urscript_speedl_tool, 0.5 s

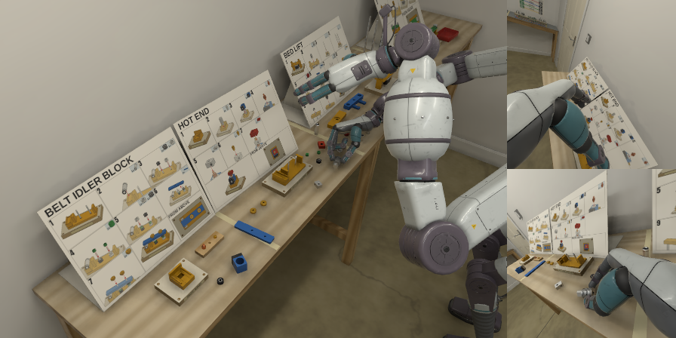R 294 993 1211, -29 62 -73, -92 1 38, 6, tips 22 40 153, 24 78 154, 9 55 80. L 174 593 1030, -39 61 68, 77 -19 61, 119, tips 21 13 152, 30 -130 154, 6 -130 154. Base. Camera 1017, 0 65 76, 100 0 0

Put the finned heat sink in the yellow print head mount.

speedl(in_tool([0.016, 0.008, -0.015, 0.00, 0.00, 0.00]), a=5) # right
rq_move(255) # right
set_thumb([0.000, 0.000, 0.000]) # right
set_index([0.000, 0.000, 0.000]) # right
set_middle([0.000, 0.000, 0.000]) # right
speedl(in_tool([0.000, 0.000, 0.000, 0.00, 0.00, 0.00]), a=5) # left
rq_move(0) # left
set_thumb([0.000, 0.000, 0.000]) # left
set_index([0.000, 0.000, 0.000]) # left
set_middle([0.000, 0.000, 0.000]) # left
set_base([0.000, 0.000, 0.000])
